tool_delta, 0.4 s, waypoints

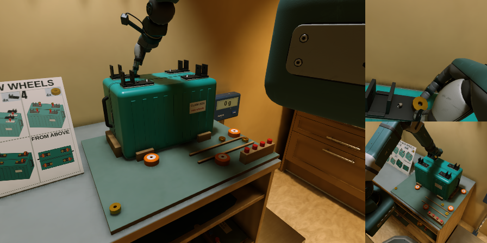R -172 133 745, -38 92 -6, -16 0 99, 9, tips 12 30 124, 15 63 125, 6 45 63. Base. Camera 399, 0 41 91, 100 -1 0

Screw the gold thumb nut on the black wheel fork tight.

R498501501493515512491t509522493i503482493m500500500 B500500500
